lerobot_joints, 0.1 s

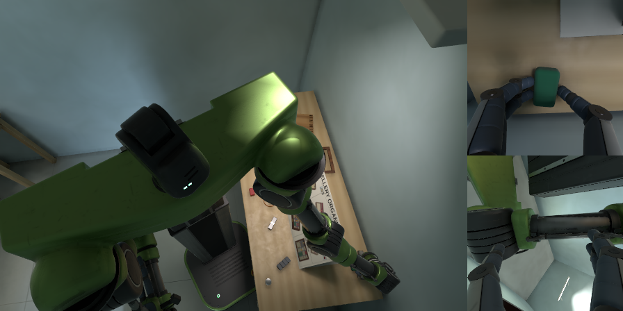R joints 7 -43 129 0 104 0, 68 -218 1421, -76 9 64, -63 8 -77, 126, tips 0 -75 146, 12 74 147, -12 74 147. L joints 35 23 37 -36 -81 -53, 400 522 827, 0 0 -100, -85 52 0, 35, tips 0 27 146, 12 -25 147, -12 -25 147. Torso joints 841. Base. Camera 256 13 2184, -42 20 -88, 50 86 -4
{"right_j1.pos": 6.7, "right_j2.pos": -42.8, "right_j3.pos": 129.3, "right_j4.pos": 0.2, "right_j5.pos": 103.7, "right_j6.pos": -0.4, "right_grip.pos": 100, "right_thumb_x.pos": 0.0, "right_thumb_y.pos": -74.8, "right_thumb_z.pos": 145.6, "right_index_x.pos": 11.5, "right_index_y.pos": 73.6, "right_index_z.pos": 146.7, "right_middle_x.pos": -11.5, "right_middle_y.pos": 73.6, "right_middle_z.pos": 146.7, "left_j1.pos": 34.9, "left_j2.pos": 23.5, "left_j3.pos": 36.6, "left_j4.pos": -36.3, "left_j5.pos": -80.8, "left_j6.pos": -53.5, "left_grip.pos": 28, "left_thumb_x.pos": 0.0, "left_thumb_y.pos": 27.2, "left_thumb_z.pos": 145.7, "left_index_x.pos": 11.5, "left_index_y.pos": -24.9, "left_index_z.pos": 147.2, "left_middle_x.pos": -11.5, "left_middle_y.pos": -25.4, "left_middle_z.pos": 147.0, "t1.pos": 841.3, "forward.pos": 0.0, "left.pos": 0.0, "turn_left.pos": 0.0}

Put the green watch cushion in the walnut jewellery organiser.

{"right_j1.pos": 6.6, "right_j2.pos": -42.7, "right_j3.pos": 129.3, "right_j4.pos": 0.2, "right_j5.pos": 103.7, "right_j6.pos": -0.5, "right_grip.pos": 100, "right_thumb_x.pos": 0.0, "right_thumb_y.pos": -74.8, "right_thumb_z.pos": 145.6, "right_index_x.pos": 11.5, "right_index_y.pos": 73.6, "right_index_z.pos": 146.8, "right_middle_x.pos": -11.5, "right_middle_y.pos": 73.6, "right_middle_z.pos": 146.8, "left_j1.pos": 34.9, "left_j2.pos": 23.2, "left_j3.pos": 37.2, "left_j4.pos": -36.3, "left_j5.pos": -81.0, "left_j6.pos": -53.6, "left_grip.pos": 16, "left_thumb_x.pos": 0.0, "left_thumb_y.pos": 24.0, "left_thumb_z.pos": 145.5, "left_index_x.pos": 11.5, "left_index_y.pos": -21.9, "left_index_z.pos": 146.7, "left_middle_x.pos": -11.5, "left_middle_y.pos": -23.5, "left_middle_z.pos": 146.5, "t1.pos": 841.3, "forward.pos": -0.1, "left.pos": 0.1, "turn_left.pos": 0.0}
